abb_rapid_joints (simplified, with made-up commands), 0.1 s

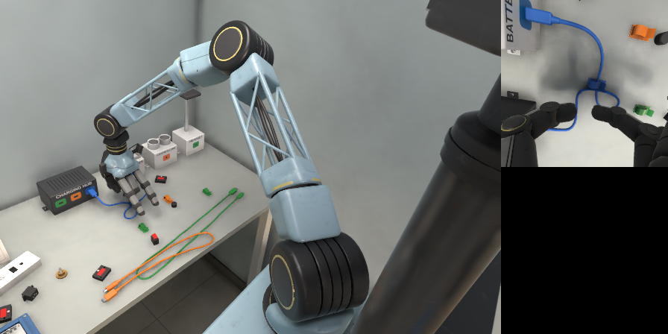R joints 34 58 40 90 -46 50 -160, 787 -106 57, -1 0 -100, -100 -6 1, 21, tips 0 -24 158, 30 124 156, 0 21 160, -30 125 157. Torso joints 537. Base. Camera -37 425 879, 43 -69 -58, -79 -60 12
MoveAbsJ [34.3,58.1,39.9,90.3,-45.7,49.6,-160.1], v10, fine, tool0;
g_MoveTo 20.8;
Set_thumb [0.0,-23.5,158.1];
Set_index [30.3,124.5,156.4];
Set_middle [0.0,20.6,160.2];
Set_ring [-30.3,124.7,157.0];
Set_torso [537.2];
Set_base [0.0,0.0,0.0];

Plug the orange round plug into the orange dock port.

MoveAbsJ [34.5,58.1,40.0,90.4,-45.6,49.4,-160.2], v20, fine, tool0;
g_MoveTo 20.3;
Set_thumb [0.0,-23.0,158.1];
Set_middle [0.0,20.2,160.6];
Set_ring [-30.3,124.7,157.1];
